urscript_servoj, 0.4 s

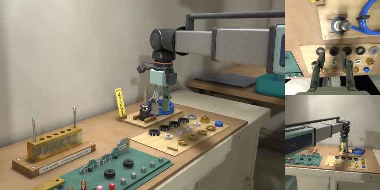R joints 24 86 155 151 0 -86 -22, 750 -307 74, 0 0 -100, -4 -100 0, 45. Torso joints 600. Base. Camera 159 579 412, 58 -77 -27, -79 -61 4
servoj([0.4125, 1.4981, 0.155, 0.151, -0.0004, -1.4948, -0.3761])
rq_move(136)
set_torso([0.600])
set_base([0.000, 0.000, 0.0000])

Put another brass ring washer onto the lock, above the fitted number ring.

servoj([0.4120, 1.4663, 0.106, 0.101, -0.0008, -1.4648, -0.3690])
